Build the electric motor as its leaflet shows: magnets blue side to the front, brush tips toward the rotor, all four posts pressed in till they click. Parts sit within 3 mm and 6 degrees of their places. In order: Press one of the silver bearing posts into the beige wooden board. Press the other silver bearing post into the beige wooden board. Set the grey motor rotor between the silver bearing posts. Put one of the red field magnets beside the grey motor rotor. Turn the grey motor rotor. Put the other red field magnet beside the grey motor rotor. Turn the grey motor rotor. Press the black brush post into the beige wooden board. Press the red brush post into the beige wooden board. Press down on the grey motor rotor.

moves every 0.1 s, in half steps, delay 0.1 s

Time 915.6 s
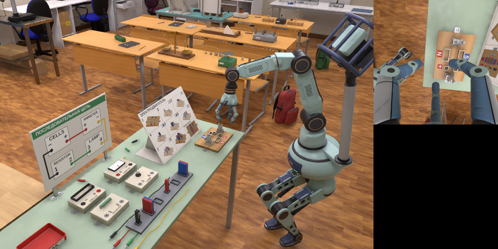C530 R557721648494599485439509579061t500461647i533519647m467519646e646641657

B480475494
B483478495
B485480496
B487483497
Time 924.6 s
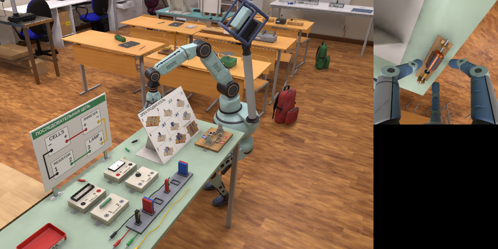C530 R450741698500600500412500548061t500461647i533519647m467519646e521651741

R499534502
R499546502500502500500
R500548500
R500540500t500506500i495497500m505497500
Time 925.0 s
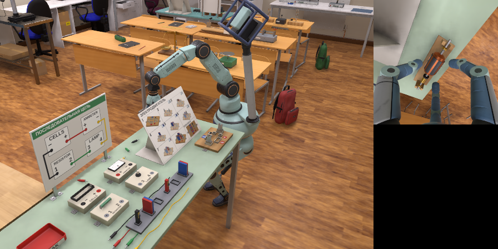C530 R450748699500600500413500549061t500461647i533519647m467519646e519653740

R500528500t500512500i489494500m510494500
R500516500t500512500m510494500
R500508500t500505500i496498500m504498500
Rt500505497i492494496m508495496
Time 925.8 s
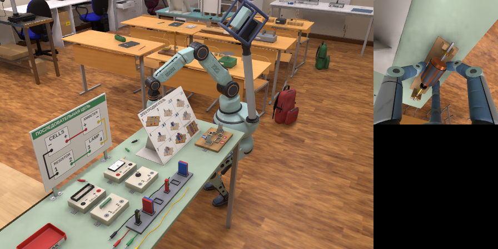C530 R450755699500600500413500549041t500472645i524515645m475515645e517655739

Ri472483483m528483484
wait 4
R500496500
R502494501i472482483m527482483
hold
hold
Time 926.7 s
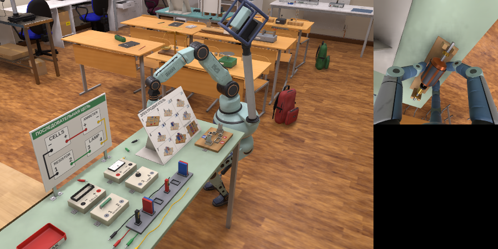C530 R450754699500600500413500549041t500472645i524515645m475515645e518655739

hold
R500490500
R500478500
R500458500
R500440500
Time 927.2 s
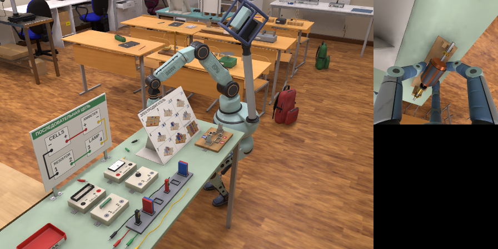C530 R450751699500600500413500549041t500472645i524515645m475515645e518654739

R499416502500504500500
R498396506500508500500
R501382509500512500500
R507378509500514500500
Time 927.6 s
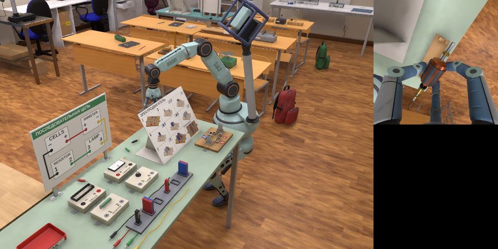C530 R450732699500600500415500552041t500472645i524515645m475515645e523650742

R514372508500514500500
R525374503499514502500i473482484m527481484
R537378497501514503500
R550384491501514503500
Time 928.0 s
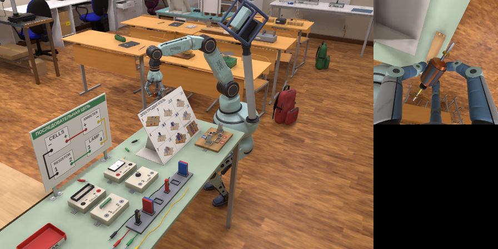C530 R454705701498600499421499561041t500472645i524515645m475514645e529645745

R565396482499514504500
R581412473499512504500
R598438462498508499500
R606466452497506497500
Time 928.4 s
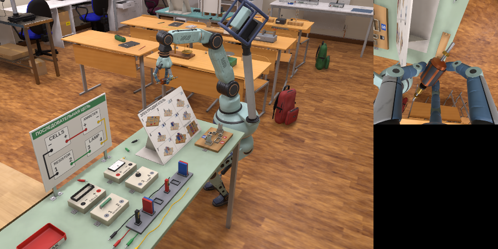C530 R469684696495600499427497568041t500471646i524514645m475514645e538641748

R603502447496502494500
R601532442495498492500
R595558442495494490500
R588572443496492488500
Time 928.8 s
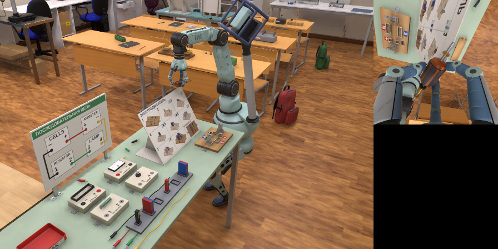C530 R492687684499600496427502568041t500471646i524514645m475514645e547637752

R583582446495492485500
R577584448493490485500
R575586449491488484500
R576588447489488483500i474481484
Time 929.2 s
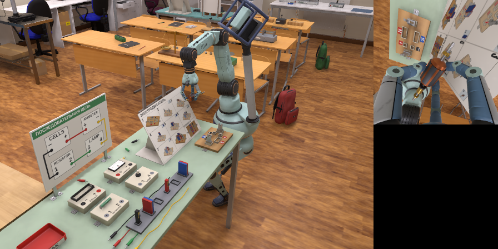C530 R509704672509599493423511563041t500471646i524514645m475514645e548637752

R573590448489486483500
R572590452489484483500
R566584456489486483500
R557574464490488486500
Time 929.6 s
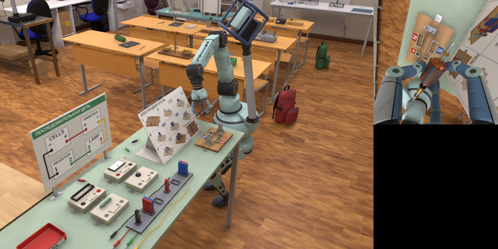C530 R525723661521597488419524553041t500471646i524514645m475514645e547638747

R545560470492490488500
R536548477493492491500
R525534486494496493500
R514520492497498497500
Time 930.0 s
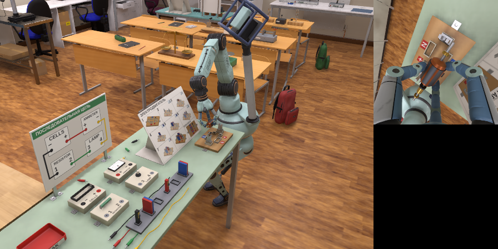C530 R535735655529594485418533547041t500471646i524514645m475514645e545641740

R508508497499498497500m526481484
hold
hold
hold
hold
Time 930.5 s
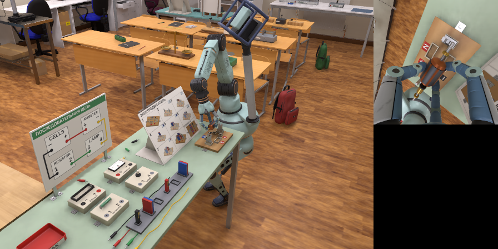C530 R536737654531594484418534545041t500471646i524514645m475514645e544641739

hold
R497500501
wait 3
R503498499
R503498497
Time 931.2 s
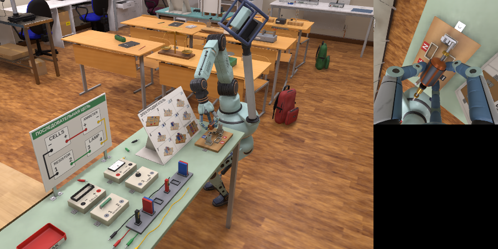C530 R536737654531594484418534546041t500471646i524514645m475514645e544641739

R504500495
R505500493
R505502493t500524488i475481484m525480484
R505504493501500498500
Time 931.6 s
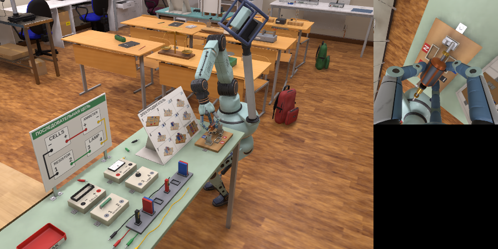C530 R537738653531594484418534546041t500471646i524514645m475514645e544642738

R504504495
R504506495
R503506497
R501508496
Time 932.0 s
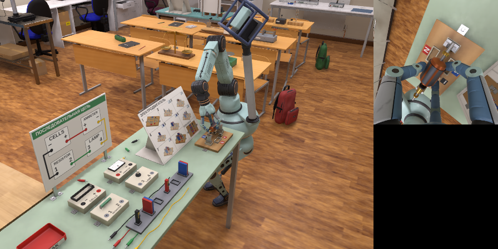C530 R538739652531594485418535546041t500471645i524514645m475513645e544642736

R501508498
R501508498
R500508500
R500508500
